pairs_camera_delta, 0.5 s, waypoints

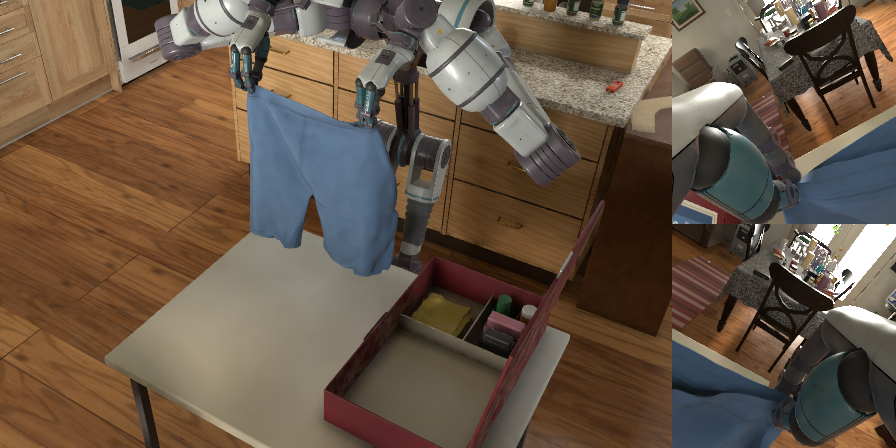R -205 -339 1782, -3 87 49, -52 40 -75, 0, tips 21 51 152, 29 69 155, 6 65 154. L 72 -235 1649, -12 84 52, 51 -40 76, 0, tips 22 -47 153, 31 -63 155, 7 -61 154. Base. Camera 1360, 1 -80 -60

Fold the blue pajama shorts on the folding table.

R: position x=+33 y=-29 z=+46 rotation rx=+6.8 ry=+2.1 rz=-3.6 thumb thumb_x=+3 thumb_y=+25 thumb_z=-11 index index_x=+0 index_y=-19 index_z=-8 middle middle_x=+0 middle_y=-7 middle_z=-4 | L: position x=+33 y=-29 z=+46 rotation rx=+6.9 ry=+2.7 rz=-2.8 grip=+1 thumb thumb_x=+3 thumb_y=-28 thumb_z=-12 index index_x=-2 index_y=+20 index_z=-9 middle middle_x=+0 middle_y=+8 middle_z=-5 | base forward=+0 left=+0 turn_left=+0.0
